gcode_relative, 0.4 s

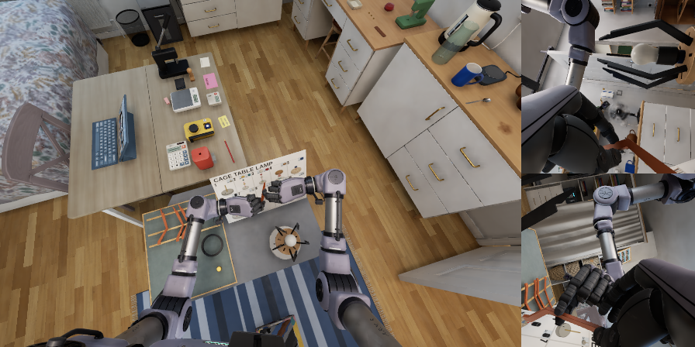R 421 -9 295, 24 75 -61, -64 60 48, 15, tips 15 32 124, 22 62 125, 5 62 126, -11 40 66, -27 38 59. L 398 21 237, 60 -66 -46, 41 74 -52, 0, tips 16 -38 124, 21 -57 125, 5 -45 62, -12 -43 56, -28 -40 51. Base. Head 5 69. Camera 216 5 1006, 36 3 -93, 9 -100 0

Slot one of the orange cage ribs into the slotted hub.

T1 G91 G1 X2.3 Y5.6 Z-3.9 A-0.5 B0.0 C0.1 S14.8
